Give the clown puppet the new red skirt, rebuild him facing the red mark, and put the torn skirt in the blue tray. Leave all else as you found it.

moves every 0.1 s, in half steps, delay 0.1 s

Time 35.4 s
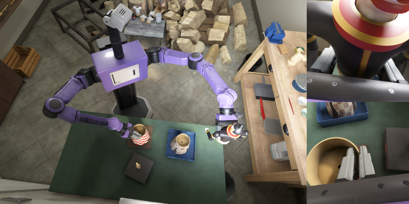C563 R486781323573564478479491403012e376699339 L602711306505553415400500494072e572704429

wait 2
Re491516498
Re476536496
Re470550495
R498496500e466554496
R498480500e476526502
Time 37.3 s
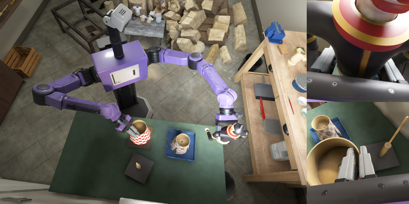C563 R484730313561564454446491416012e369681353 L602711306505553415400500494072e572704429

R491370455500540500500
R489374447500542500500
R487378439498542500500
R485396425498540500500
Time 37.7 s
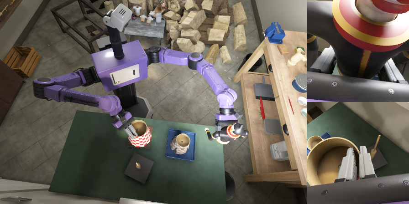C563 R483711306550565443430491429012e373675356 L602711306505553415400500494072e572704429

R484420411498536500500
R484456395500532498500
R482490381500530498500
R482528379500526498500
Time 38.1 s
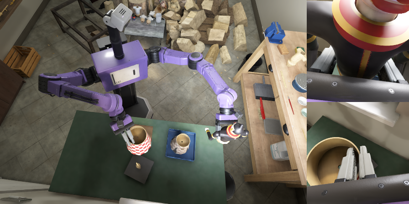C563 R480696290535565432415491448012e384670357 L602711306505553415400500494072e572704429

R482560387498524500500
R486592413498518500500
R489614441498512500500
R494620468
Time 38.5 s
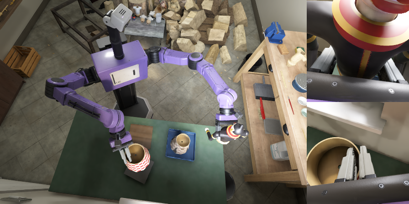C563 R478703273526565429409491458011e390673353 L602711306505553415400500494072e572704429

R495614489
R498592499
R499568502
R499538502
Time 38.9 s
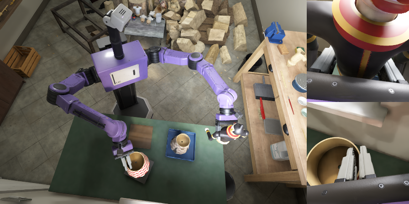C563 R477722269525564428408491461011e390678348 L602711306505553415400500494072e572704429

R499518502
R499504502
hold
hold
